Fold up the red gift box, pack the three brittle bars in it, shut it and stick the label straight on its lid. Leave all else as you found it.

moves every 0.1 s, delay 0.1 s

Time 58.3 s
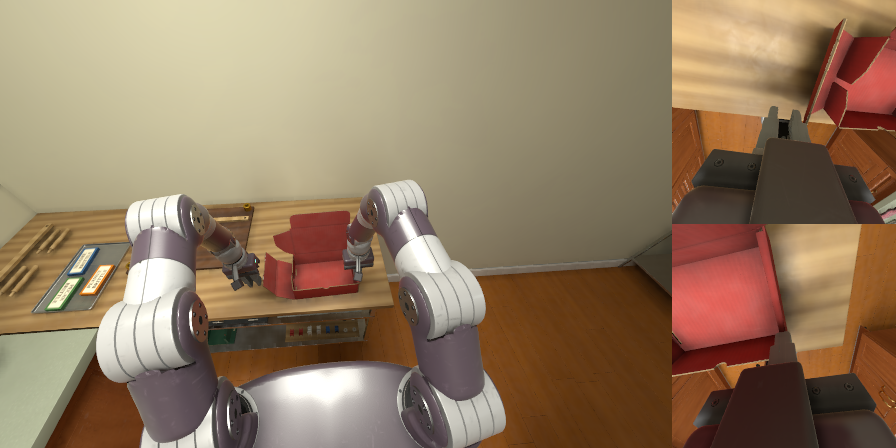C548 R517692361503600500599497511000e524574327 L431686353520598502597480512032e430573315

L542505506504499473500
L546505507503499478516
L547504506502500485500
L546504506501500491494
L541506505500500498500
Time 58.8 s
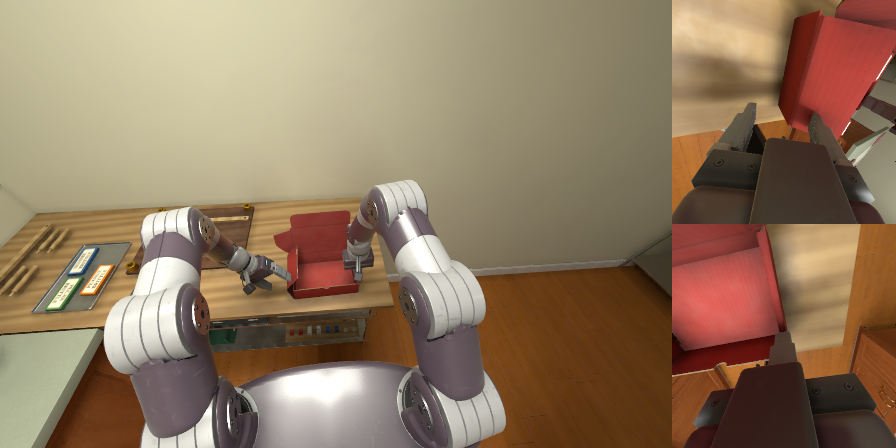C548 R517692361503600500599497511000e524574327 L452689356555583507582444510076e429582318

L534508504499501505484
L520513502498501516500
L507518500497500525495
L499522500497500530500
L499525501497501530494
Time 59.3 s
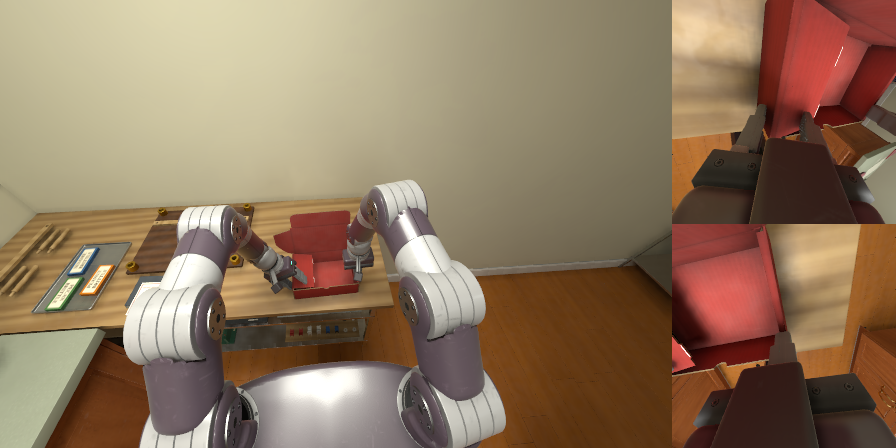C548 R517692361503600500599497511000e524575327 L465695357540592504591460511049e444582321

L498525502498501526500
L499525502499500520500
L495515501500500512500
L492505500500500505481
L490499500500500503500
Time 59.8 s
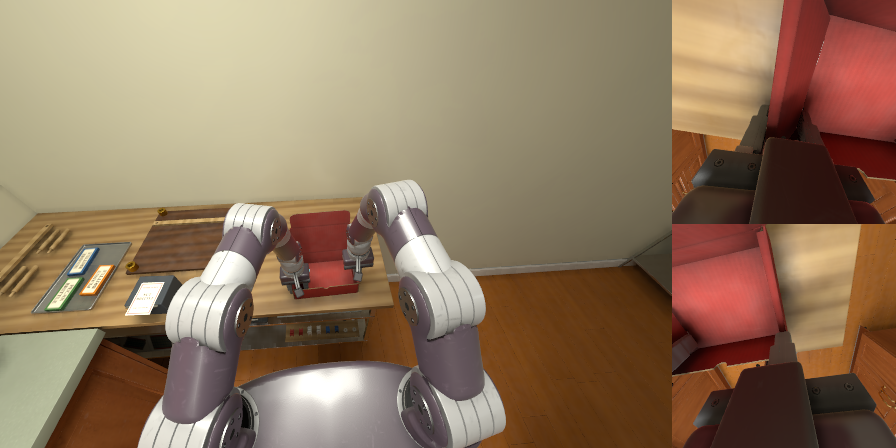C548 R516692361503600500599497511000e523574327 L463706357501600500599499512043e458586326

L491498500499500503490
L493500500499500503490
L496502500500500502490
L498502500500500502490
L499502500499500502492
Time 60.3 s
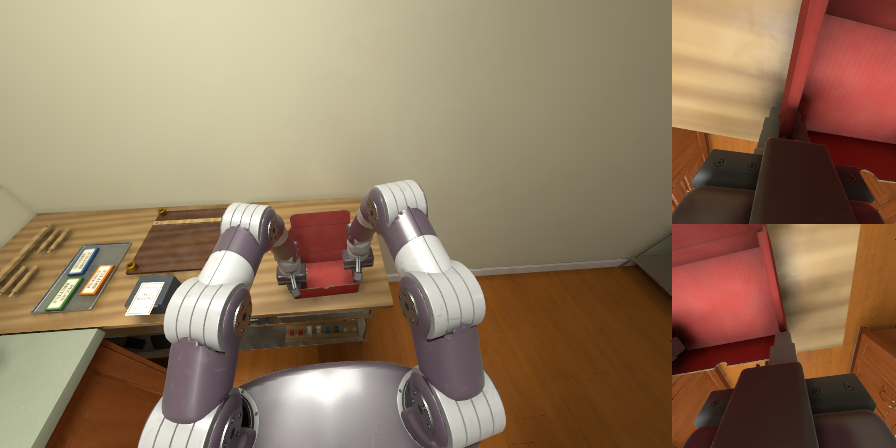C548 R516692362503600500599497511000e524575327 L460705357499600500599501511016e457586326

L499502500499500502493
L500502500500500502493
L500502500500500502494
L500502500500500502494
hold
L500502500500500502509
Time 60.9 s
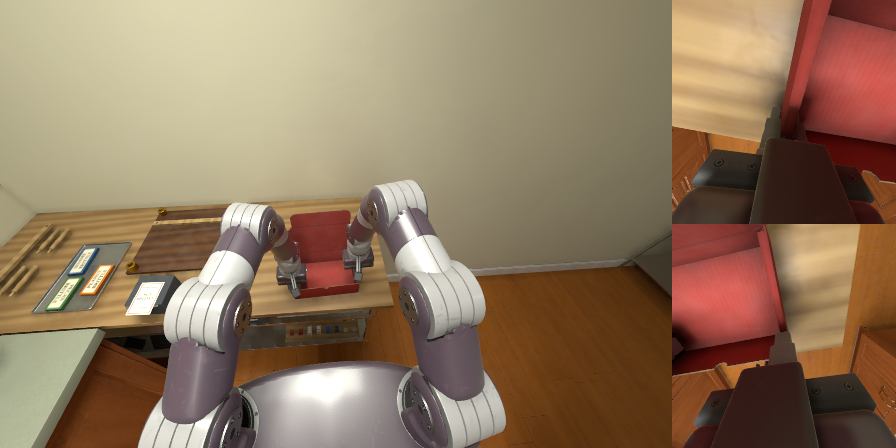C548 R517692361503600500599497511000e524575327 L460705357499600500599501512013e457586326

hold
L500502500500500501509
L501503500499500501509
L501504500
L501505500500500501509
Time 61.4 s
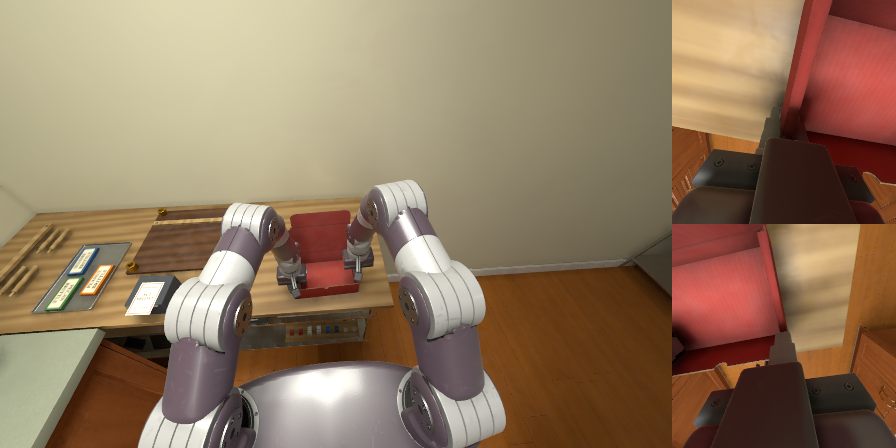C548 R517692361503600500599497511000e524575327 L460706357498600500599502512015e457586326

L501506501
L501506500500500500509
L501505500
hold
L500502501
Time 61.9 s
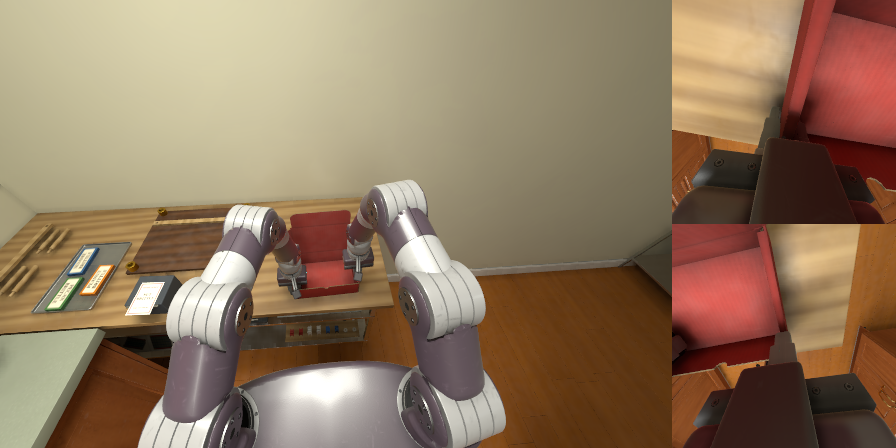C548 R517692361503600500599497511000e524575327 L460708356498600500599502512015e457588326

hold
hold
L501499501500500501490
L502496501500500501517
L502495501
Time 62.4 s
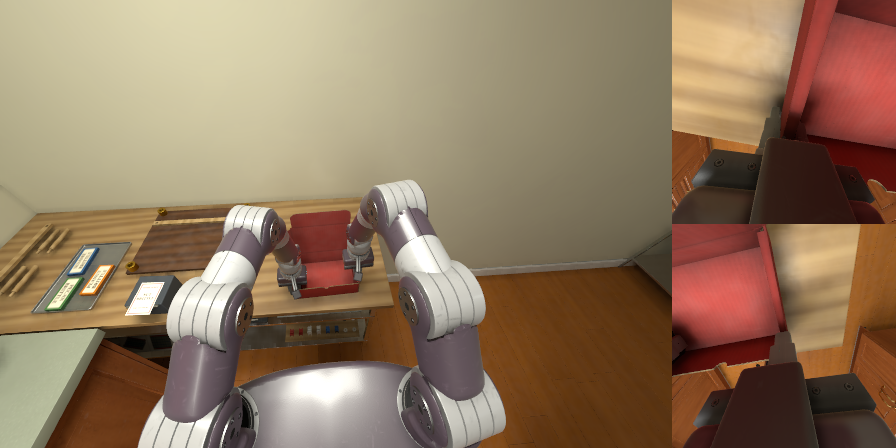C548 R517692361503600500599497511000e524574327 L460708356498600500599502512016e458588327

R500508498 L501493501
R500499498 L500485500
R501490497500499500500 L500473500
R510480493500495501500 L500458499
R521475485500490501510 L496448498
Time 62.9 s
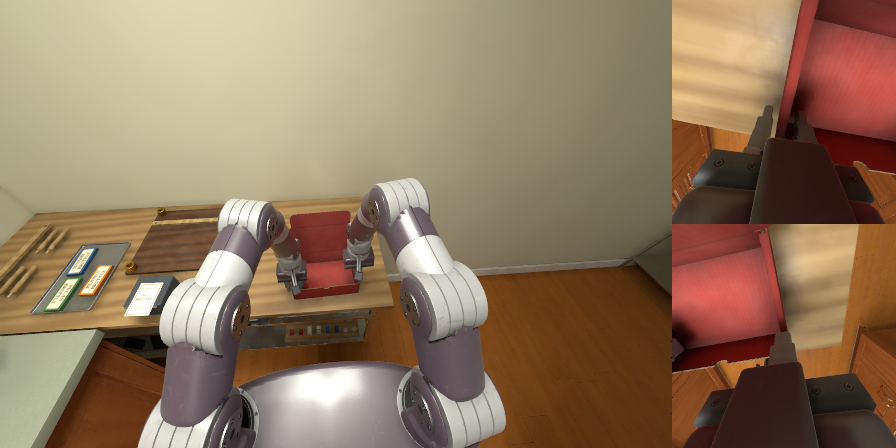C548 R517690360503600500599497512000e524573324 L460699356497600500599503512032e458582322

R536480474500487500507 L481452496501500500500
R546489467500486500500 L464463495502501500503
R551493464500486500507 L450476495502501500500
R552495464500485500512 L443485496503501500507
R553495464499485499500 L440491493503501500500
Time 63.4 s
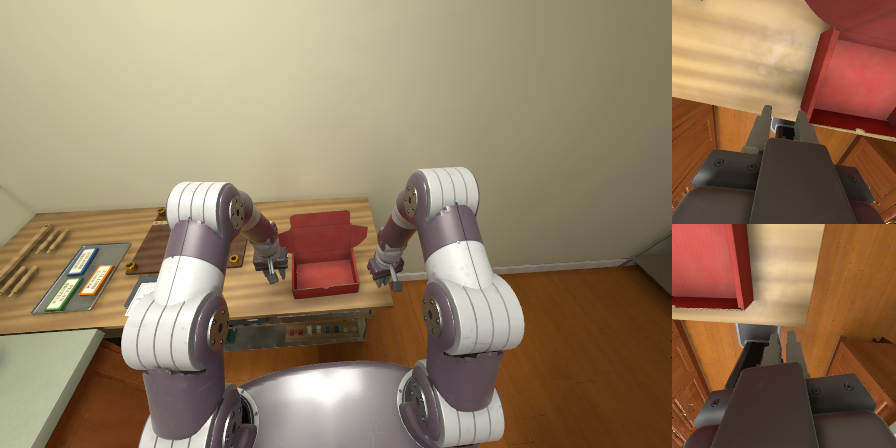C548 R537682346501600501594499535016e536561318 L445679355498600504599502511039e448565315

R553494463499485499506 L440493489504501501504
R553493462499485499500 L441496485504501501500
R553494462499486499505 L441498482504501501503
R554494463499486499500 L441500481504501501500
R554494463499485499506 L441500481504501501504
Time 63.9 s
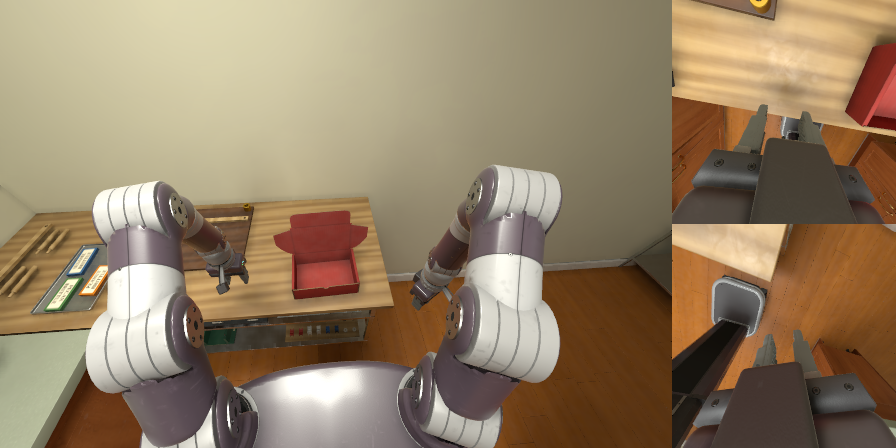C548 R564679327500600500581500558027e555555308 L414677349498599511600501509046e430561309

R554494463499485499500 L441501480503501501500
R552494464499486499506 L441500480503501501504
R547494467499487499500 L441501480504501501500
R541495472499489499503 L441501480504501501504
R533496477499491499500 L441501480504501501500
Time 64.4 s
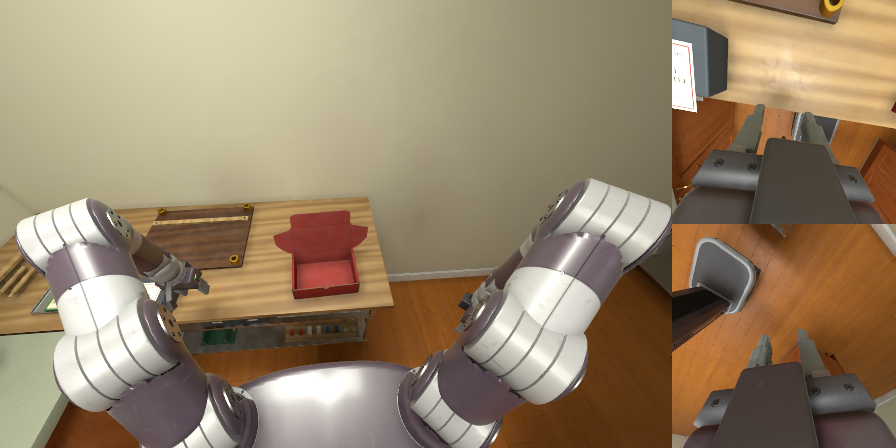C548 R589676310499600500564500576042e573552295 L384677340499598518600500507058e412563300

R526497481499493499503 L441501481503501500503
R516498489 L441501481503501500500
L443501481504501501504
R502499499 L450500483504501501500
L457500486503501501504
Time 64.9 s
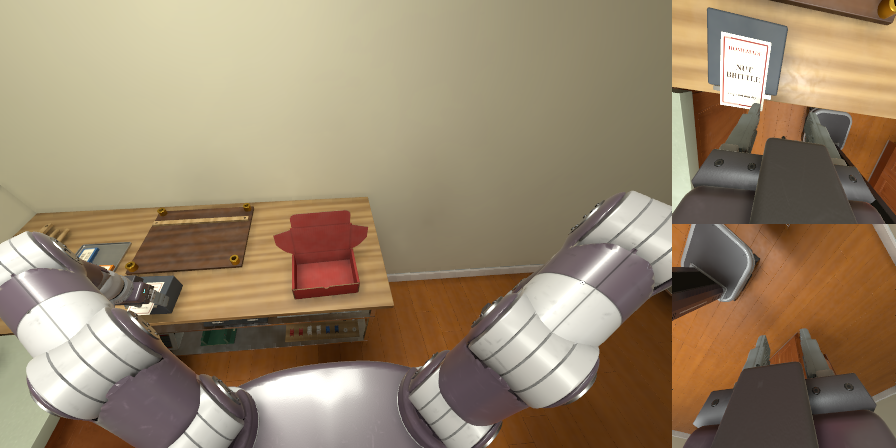C548 R598675304500600500558500581045e579552290 L355677331499597525600500504065e396569291

R501500499 L466500488
R501500499500499500500 L473500490502500501500
L485500494
hold
hold
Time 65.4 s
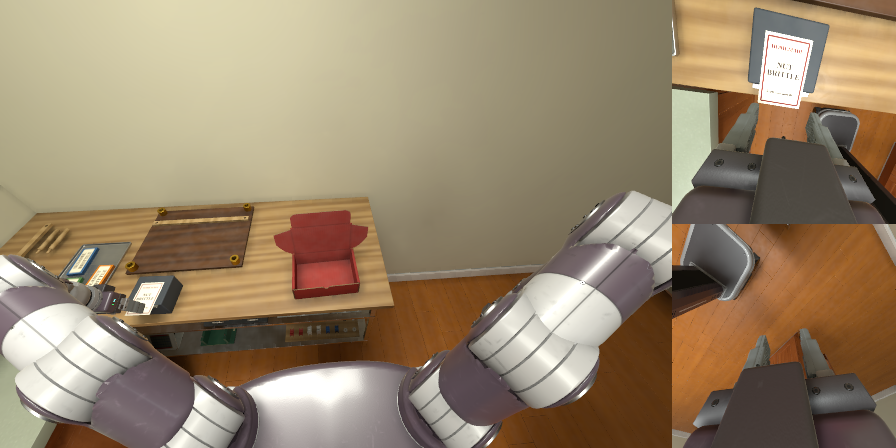C548 R598675304500600500558500582045e579552290 L342677327500596528600500503069e387575286

hold
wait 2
R501500499 L500499499
L500498498
hold
L501499499
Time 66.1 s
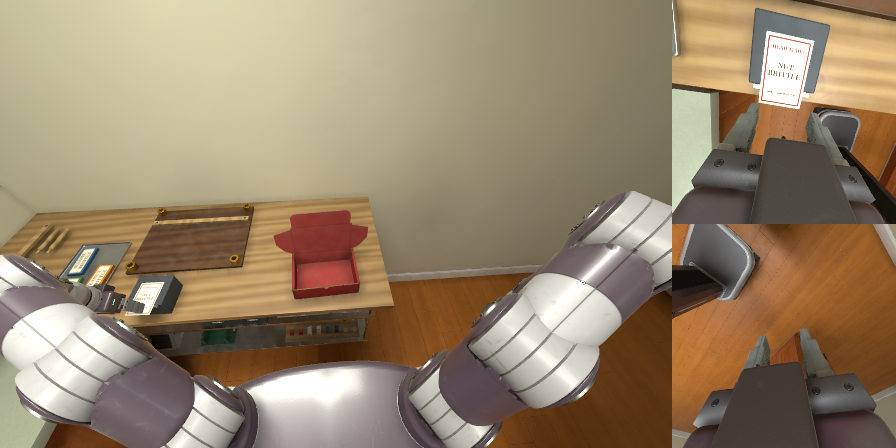C548 R598675304500600499558500582045e579552290 L342677326499596528600500503069e387575286

hold
hold
B502505500
B506513501
R499499499 B511524501
B516533501
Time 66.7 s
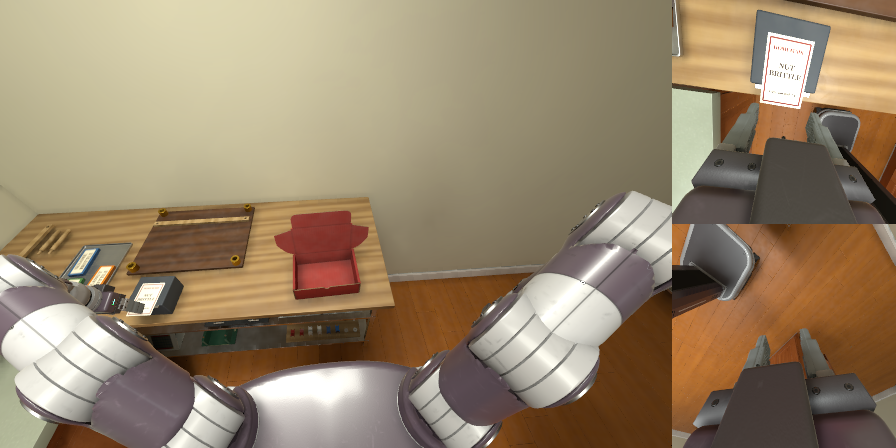C548 R597676304499600500558501582045e577552290 L341676327498596528600501503069e386575287

B520542501
B523549502
B525555502
B527560502
B529563502
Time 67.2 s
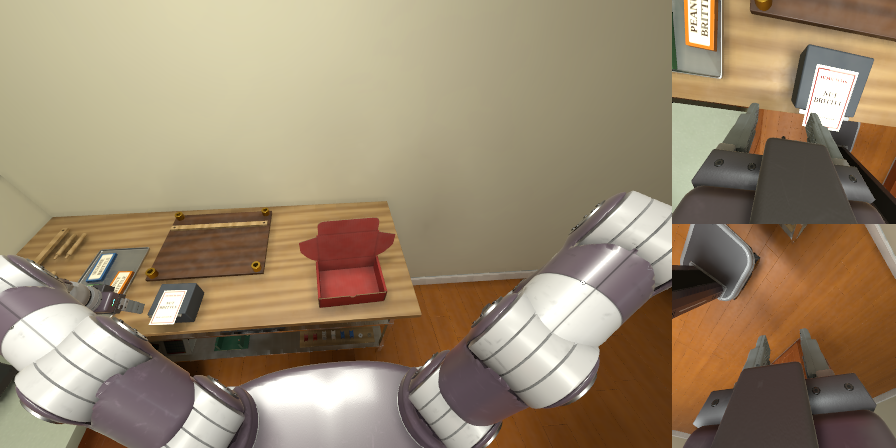C548 R598675303500600499558501582045e578552290 L341677326499596528600500503069e387575286

B530564502
B530563502
B529561502
B527558502
B524553502
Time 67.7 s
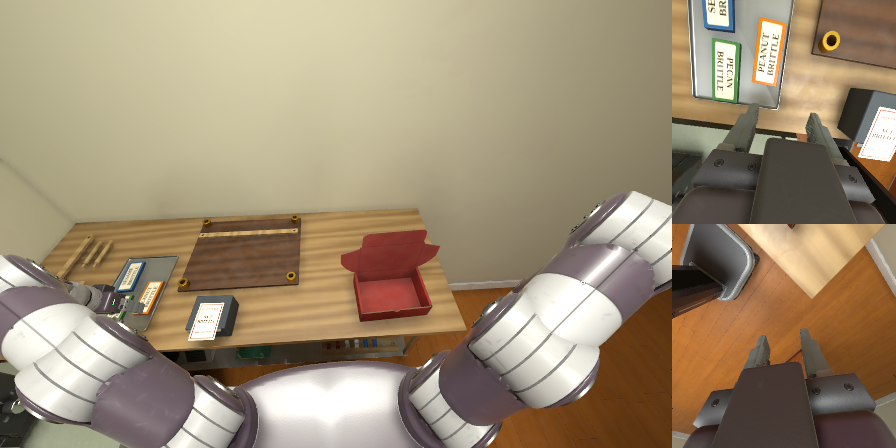C548 R598675303500600499558500582045e579552289 L342677326499596528600500503069e388575286

B521546502
B518538501
B514530501
B509520500
B505510500
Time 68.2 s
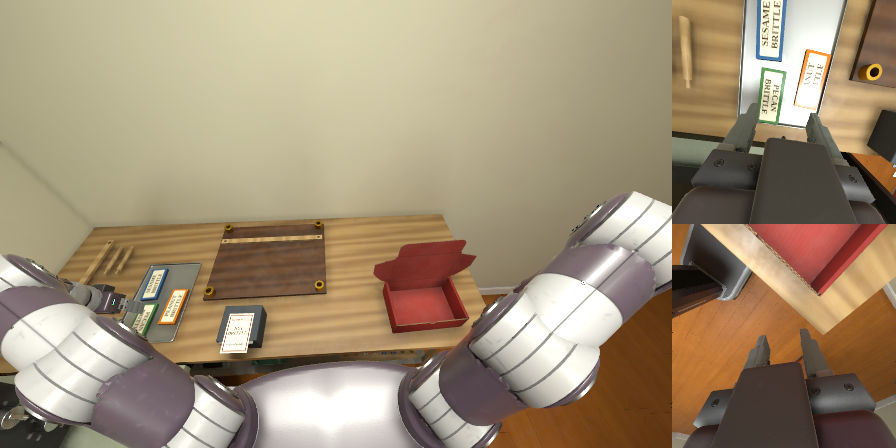C548 R599675303500600499558500582045e580552289 L342677326499596528600500503069e389575286

hold
hold
hold
hold
hold
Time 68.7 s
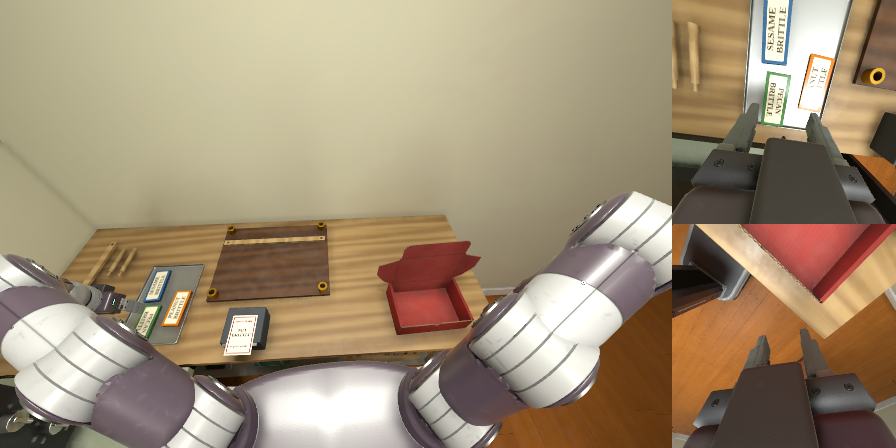C548 R598675303500600500558501582045e578552290 L341677326499596528600500503069e387575286

hold
hold
hold
L499511499
L497525498
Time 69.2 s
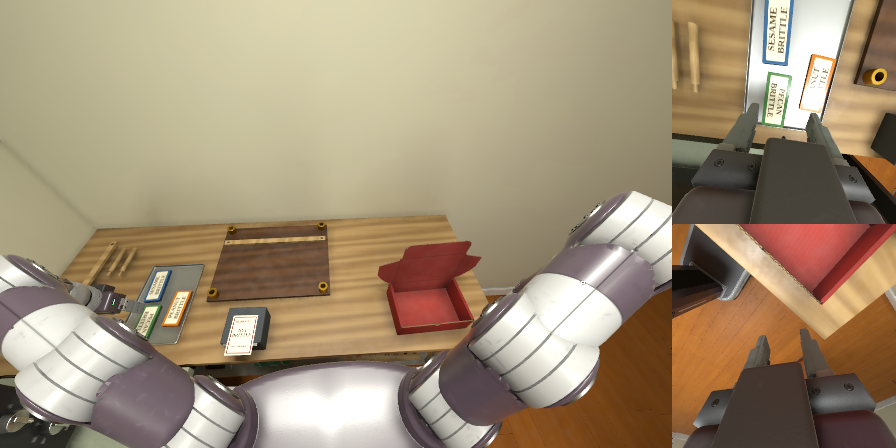C548 R598675303500600499558500582045e579552289 L342677326499596528600500503069e388575286

L495536498500499500500
L494539498
L494541498
L496540498
L498533498
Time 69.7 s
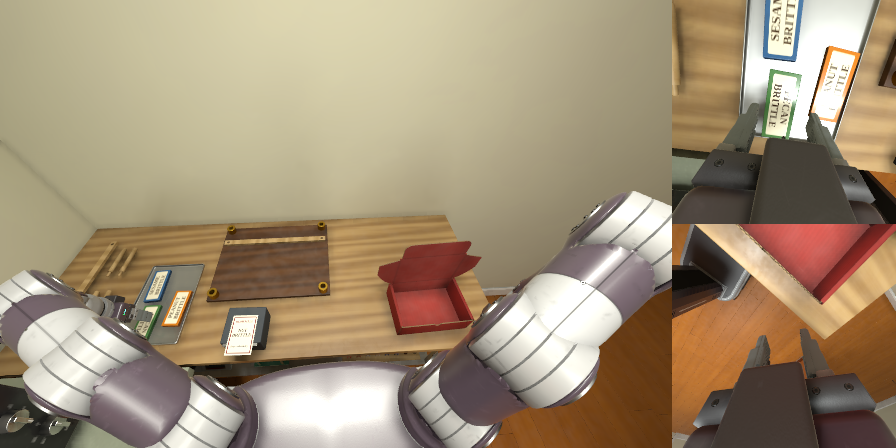C548 R598675303500600499558500582045e579552289 L339695326499596527600500504069e382589288

L500525499500499501495
L500514499
L500505499500500500495
L501500499
L501499499500500500495
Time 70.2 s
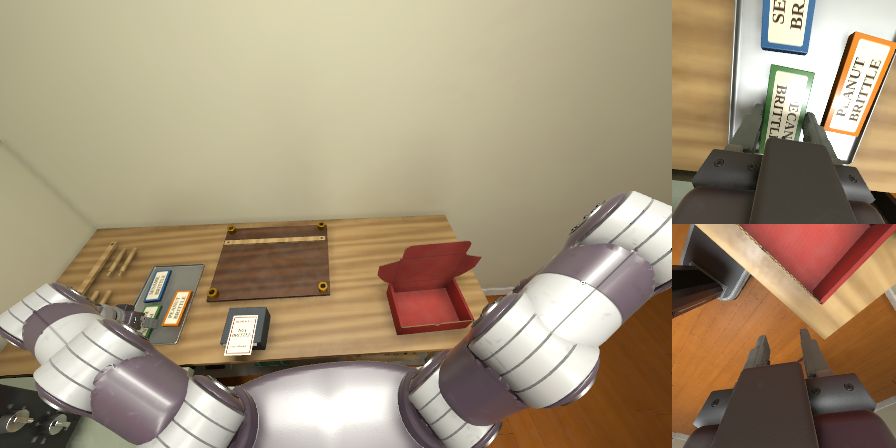C548 R598675303500600499558500582045e579552289 L338706326499596527600500504058e380599289

hold
L500499500501500500495
hold
L501499499
hold
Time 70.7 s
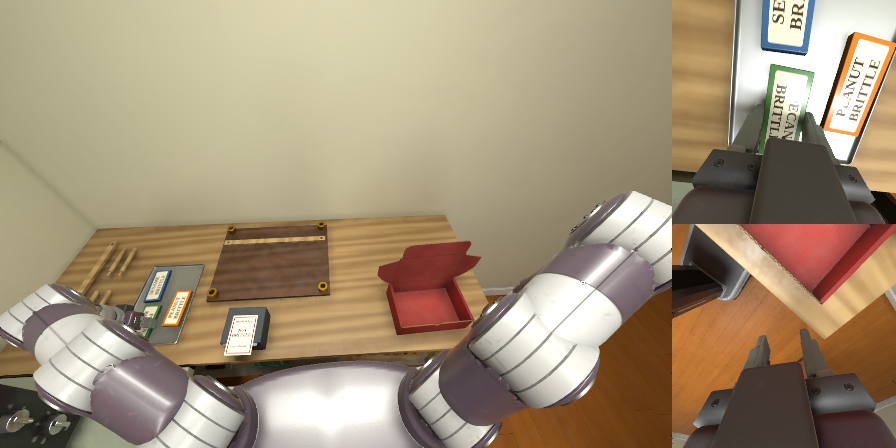C548 R598675303500600499558500582045e579552290 L338706326499596528600500504054e380599289

hold
L501487499
L501473499
L501456500
L506447500499501500500
L522450500497503501500
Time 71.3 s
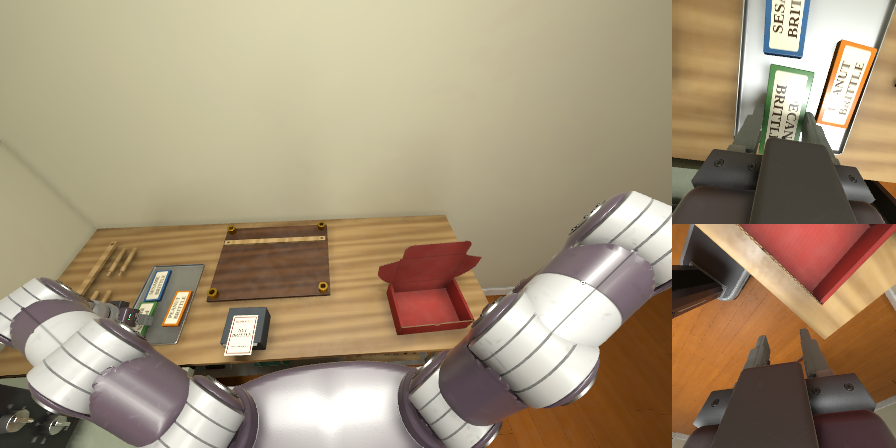C548 R598675303500600499558500582045e579552289 L338697326499596528600500505054e382591288

L539462501496507501500
L553477501495510500500
L559488501495511500500
L562493501495511500500
L562494501495511500500
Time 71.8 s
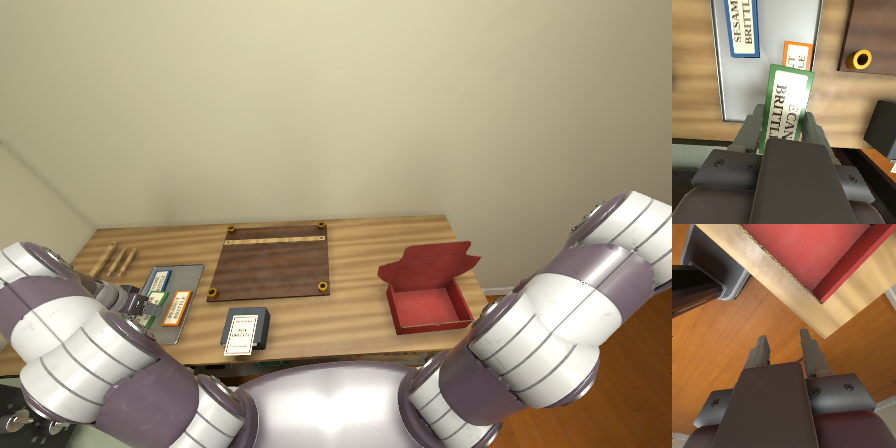C548 R598675303500600499558500582045e579552290 L358681326499598522600502493054e395571289

L562494501494511501500
L562495501494512501500
L562494502495512500500
L562494501495511500500
L561494501495511500500
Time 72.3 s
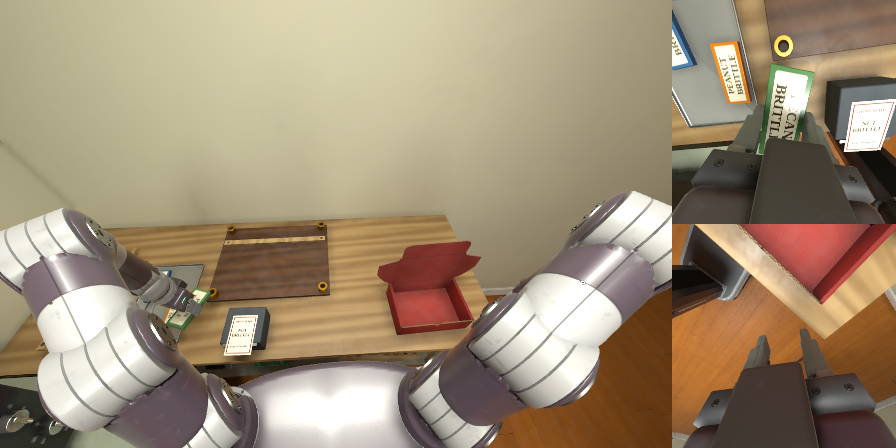C548 R598675303500600499558500582045e578552289 L389678327500599512596503473054e412561295

L561495501495511500500
L561495501495512500500
L561495501495512500500
L561496501497511499500
L561498501498511499500
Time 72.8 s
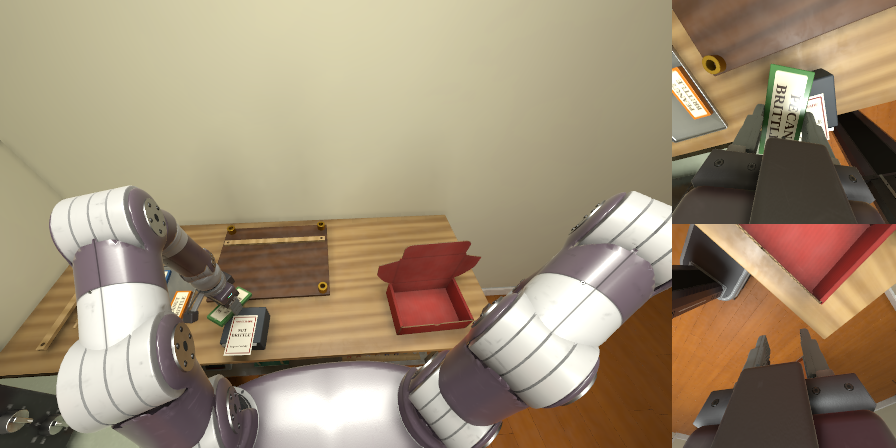C548 R598675303500600499558500582045e578552289 L421676328499600503589502454054e431555299

L561499500500511498500
L561500500501511497500
L561501500502511496500
L561501500502511497500
L561501500502511497500
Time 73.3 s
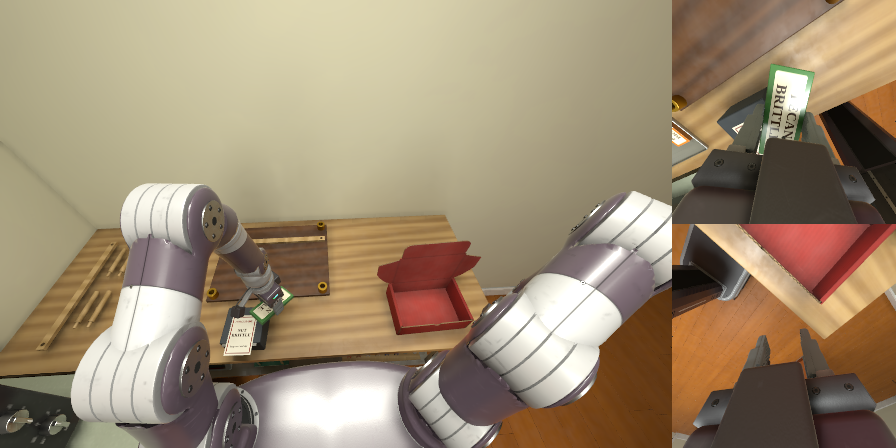C548 R598675303500600499558501582045e578552289 L452676329502600502578500438054e450554300

L561501501502511497500
L561501501502512496500
L561500501502512496500
L561500501502511496500
L561501500502511497500
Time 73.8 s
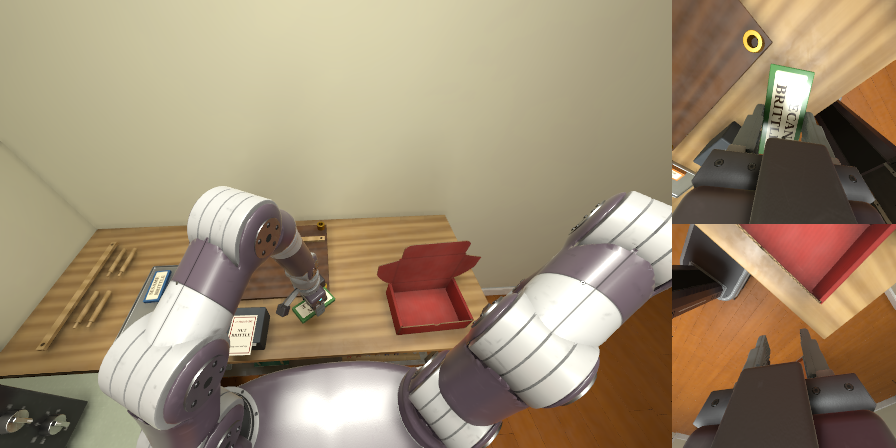C548 R598675303500600499558501582045e578552289 L483677329506600505564500423054e467557299

L561501500502511497500
L562501501502511497500
L561502503502512496500
L561504505502512496500
L560506506501512495500
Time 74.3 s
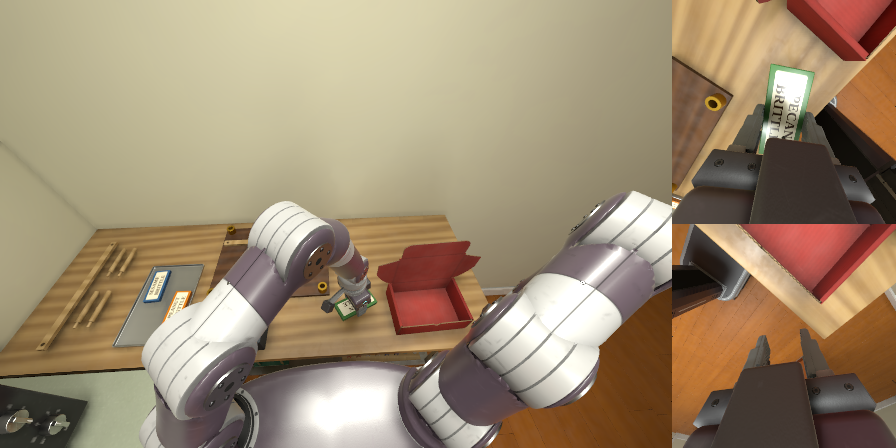C548 R598675303500600499558501582045e578552289 L515678330511599506548500412054e484563297

L560507508501512495500
L560508510502512494500
L560509510502512494500
L559509509502512494500
L556508508502511495500
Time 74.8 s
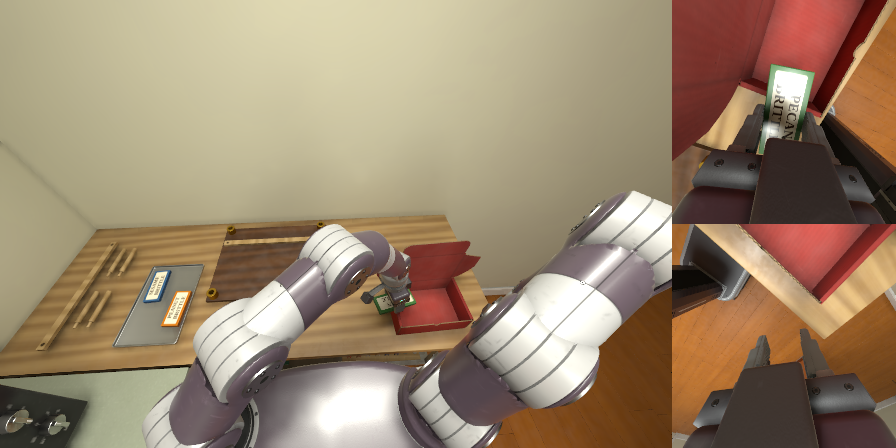C548 R597675303500600499558500582045e577552289 L546682335519598505528499404054e498577299

L549507507501510495500
L542505506501508496500
L532503505501506497500
L523502503501505497500
L512501501
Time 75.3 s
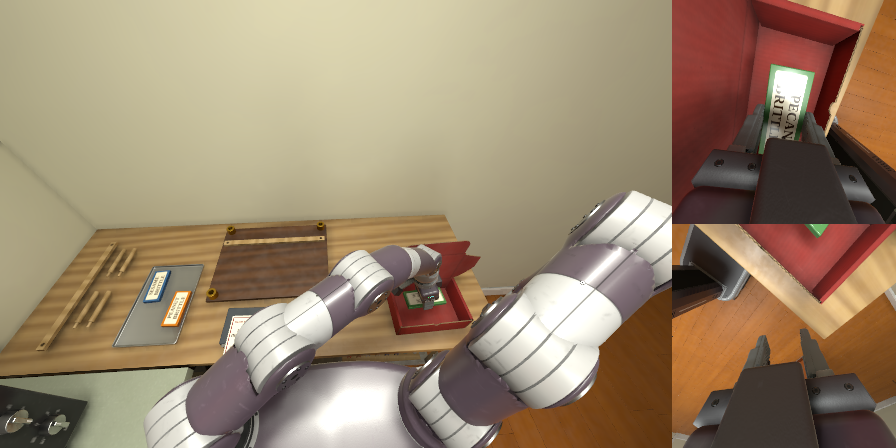C548 R597675303500600499558501582045e577552289 L569686338525597503512499401054e507594300

hold
hold
hold
hold
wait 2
L498499498
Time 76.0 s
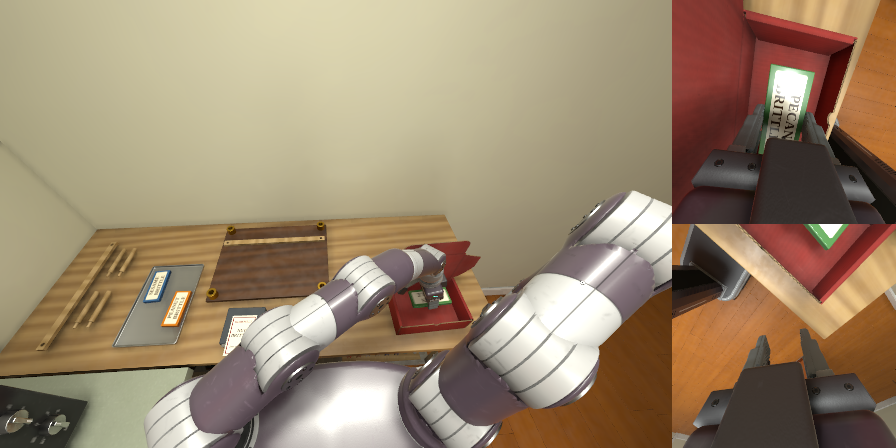C548 R597675303500600499558501582045e577552289 L572686339527596502510500400054e508598300

hold
hold
hold
L499508499
L498519499
L498530499
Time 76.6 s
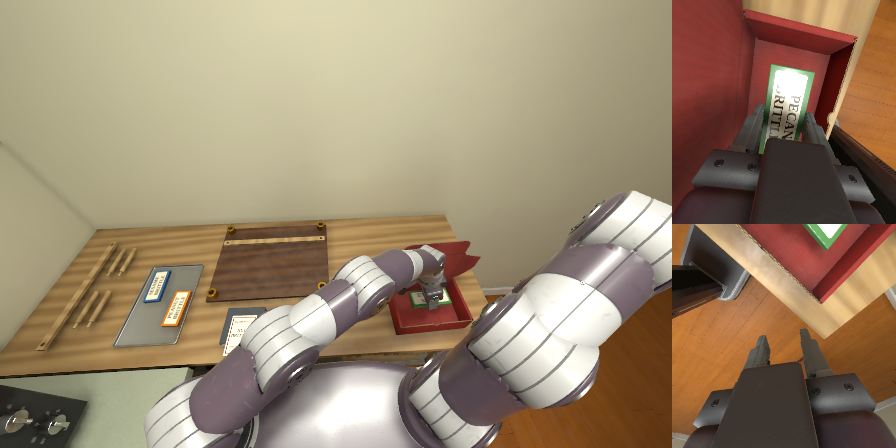C548 R597675303500600499558501582045e577552289 L572688339527596502510500400054e508598300

L499533500
L499532499
L499525499
L499518499
L499512499501500500513
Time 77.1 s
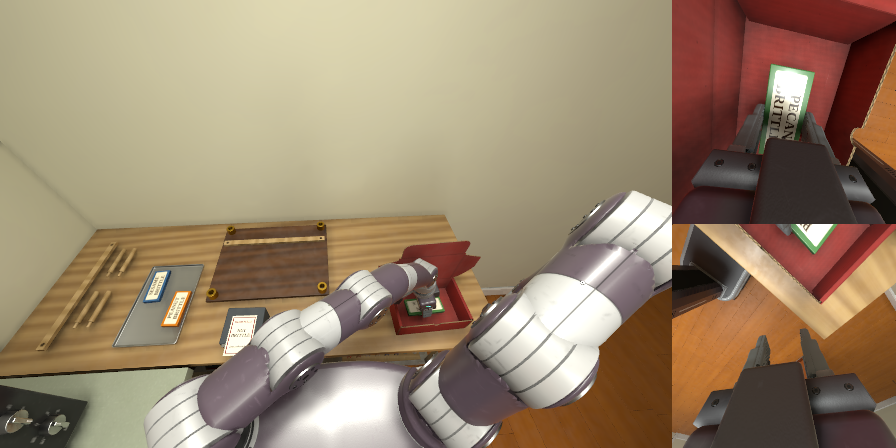C548 R597675303500600499558501582045e577552289 L572703339527596502510499400054e509612301

L499505499
hold
hold
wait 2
L499497499
L499493499
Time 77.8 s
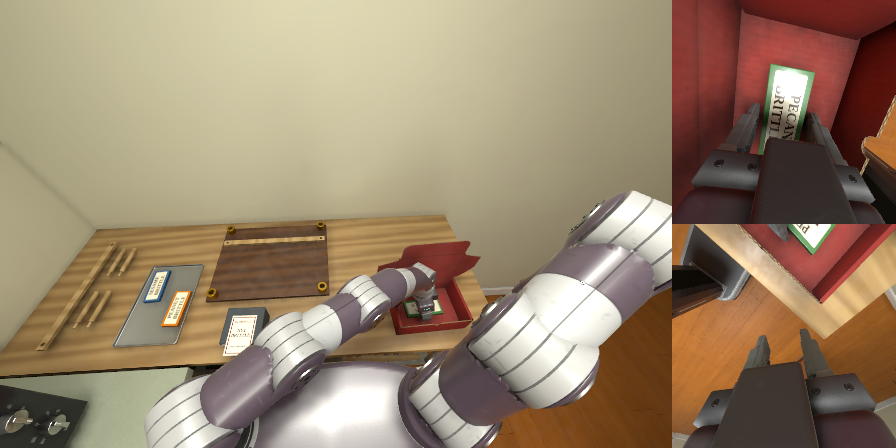C548 R597675303500600499558501582045e577552289 L572707339527596503510500400067e509615301

L499483499
L498471498
L496456498500499500500
L489448497500498500500
L471455494499494502500
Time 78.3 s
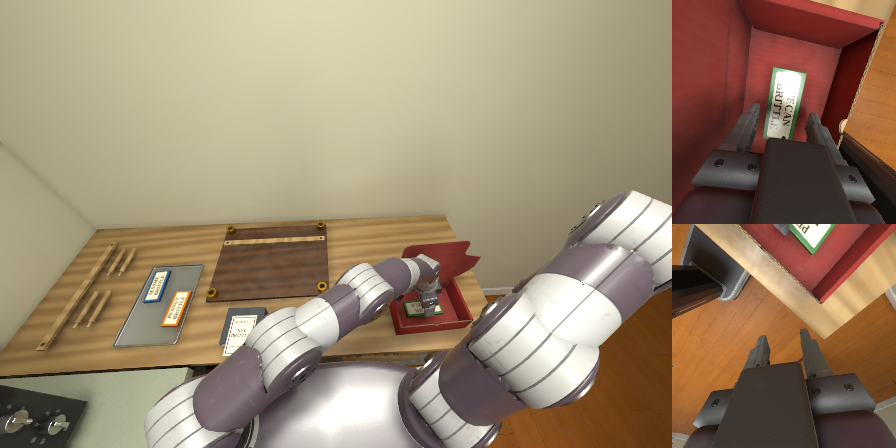C548 R597675303500600499558501582045e577552289 L571693339527596503511500401067e509604301

L452470490498491504500
L441484488498489505500
L437491488498487505500
L436494488498487505500
Re500501500 L436495488498487505500e477469499
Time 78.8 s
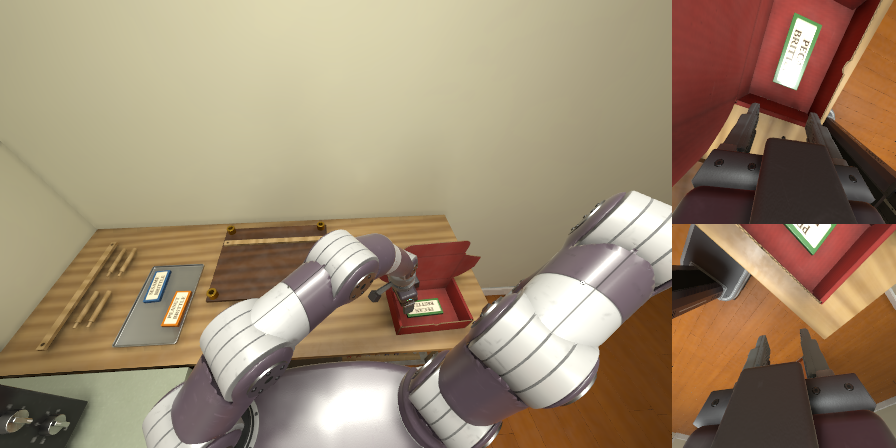C548 R597675303500600499558501582045e578552289 L546682334521598506529499404067e498578299

L436495489498487506500
L436496490498487505500
L435497495498488504500
L435498500499488503500
L435499504499488503500
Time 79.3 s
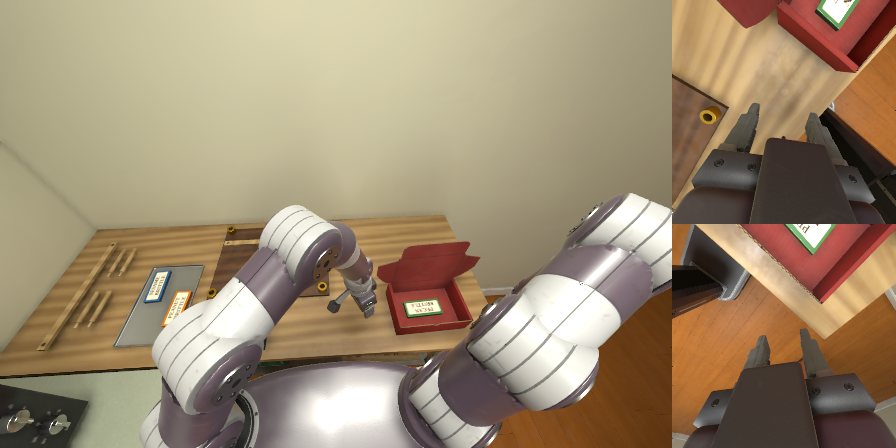C548 R597676303500600499558501582045e577552289 L514680331513599507550499413067e485565299

L436499506499488503500
L436500507498488502500
L436500508499488502500
L435500508499488502500
L435500508499489502500
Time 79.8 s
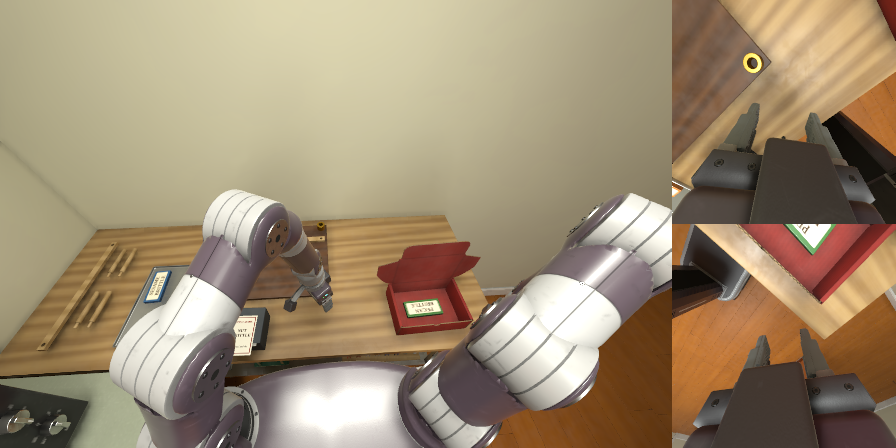C548 R598676303500600499558501582045e578552289 L482680335509599508567499426067e467560302

L436500507499489502500
L436500507499488502500
L436500507499488502500
L435500508499488502500
L435500508499488502500
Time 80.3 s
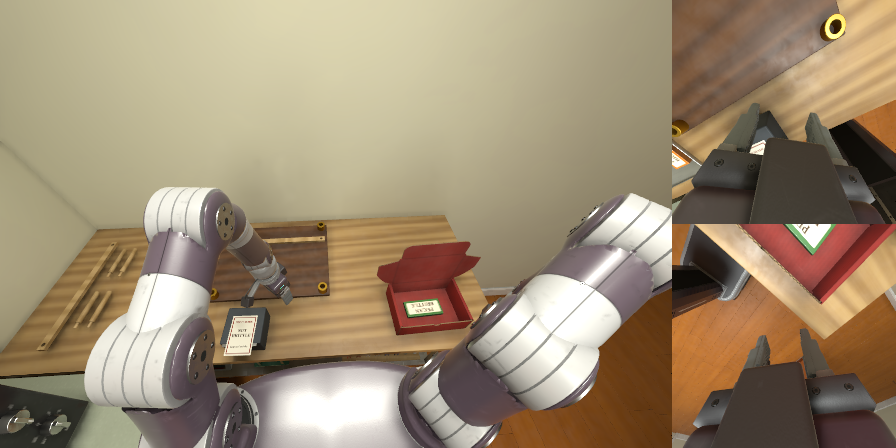C548 R598676303500600500558501582045e578553289 L450680340507600507580499441067e448560306

L436500508499489502500
L436500509501489502500
L436500510502488501500
L436500510504488501500
L436500511505489500500
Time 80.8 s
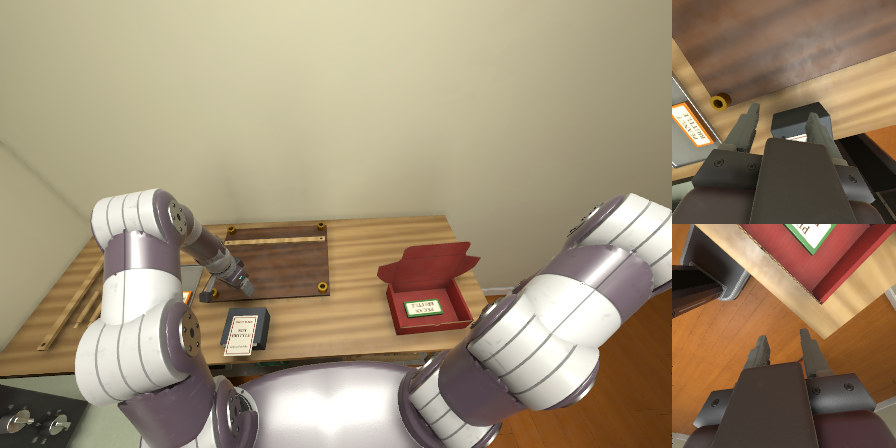C548 R598676303500600499558501582045e578553289 L417680345504599509591500458067e429563307

L437500511505489500500
L437500511505489500500
L436500512506489500500
L436500512506489500500
L437500511505488500500
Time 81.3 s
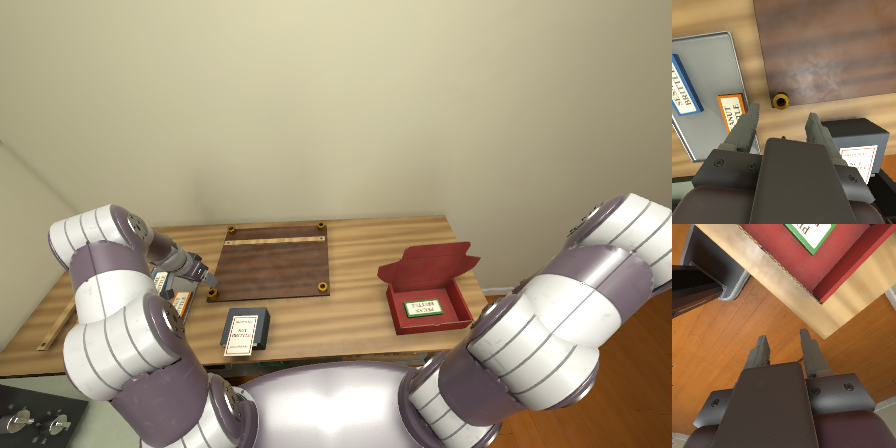C548 R598676303500600499558501582045e578553289 L385680352504598519597501476067e411570305

L437500511505488500500
L437504509506488500500
L438509507506489500500
L441516502506489500500
L445521499505489501500
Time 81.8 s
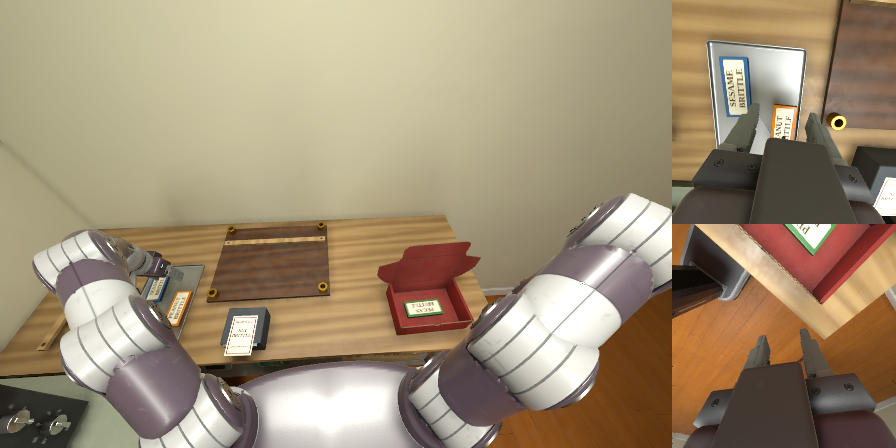C548 R598676303500600499558501582045e579553289 L354683357501596528600501496067e395583303

L453522498505490501500
L462519498504492500500
L472513498503494500500
L481509498502496501500
L490504498
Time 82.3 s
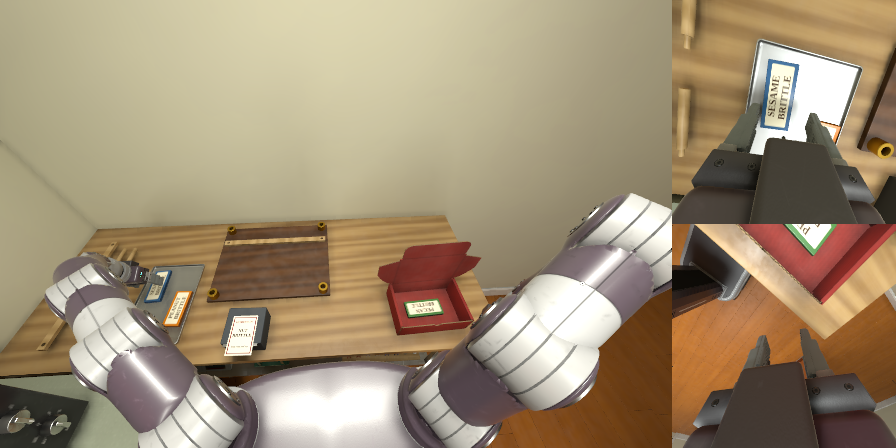C548 R598676303500600499558500582045e579553289 L334692356497594533599499510067e385603301

L497501499
hold
hold
hold
hold
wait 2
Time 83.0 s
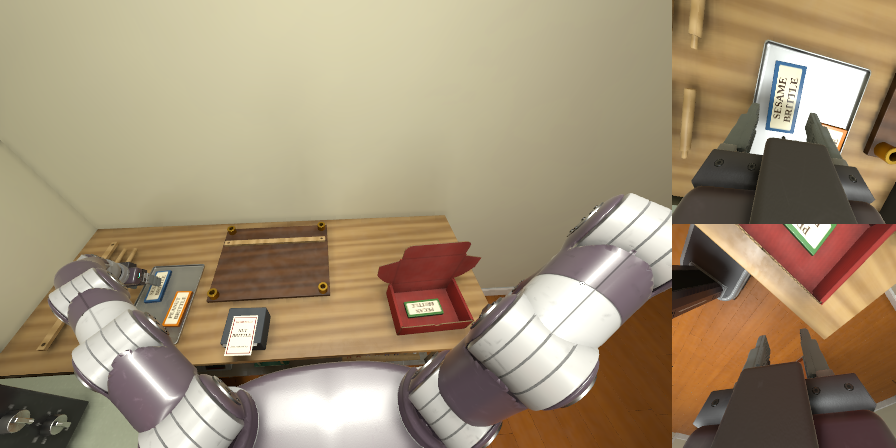C548 R598676303500600499558500582045e579553289 L332693356496594534599500511067e384606300

L502499499
hold
hold
L500498499
L501506501
L502520504
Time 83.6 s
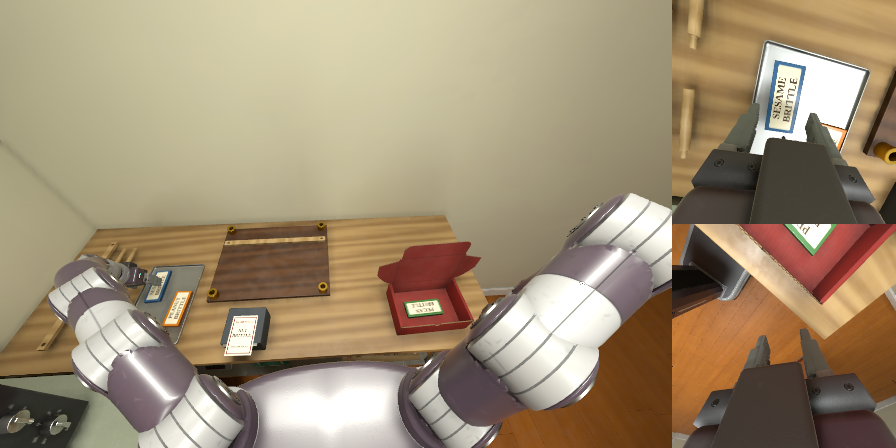C548 R598676303500600499558500582045e579553289 L332693356496594534599500511067e384606300

L503530505
L502530503
L501522501501500500495
L500512500
L500503499500499500495
